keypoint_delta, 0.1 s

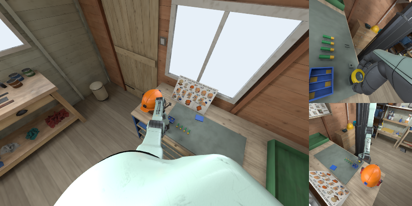R 97 913 446, -1 100 0, 26 0 -97, 49, tips 20 20 149, 31 88 150, 8 89 150, -14 51 67. Base. Head -36 52. Camera 981, 0 78 62, 100 0 0

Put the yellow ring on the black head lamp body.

R499500501497500504504500496t500500500i500500500m500501500r500499501 B500500500 E501500
